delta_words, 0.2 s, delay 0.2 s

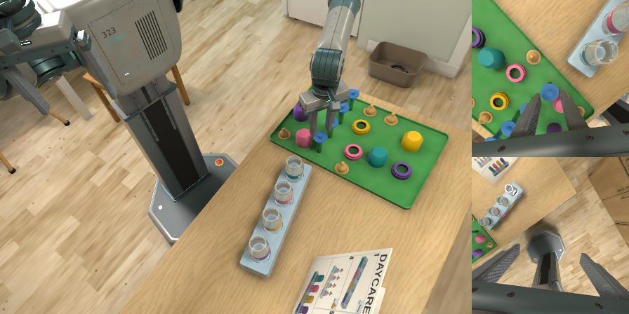R -378 453 476, 0 100 0, -99 0 -17, 128. L 138 873 672, 0 100 0, -95 0 -30, 40. Base. Camera 998, -12 82 56, 99 14 0

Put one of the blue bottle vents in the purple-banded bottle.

R near 1 L right 1 down 1 away 2 tipaway 0 close 7 B500500500
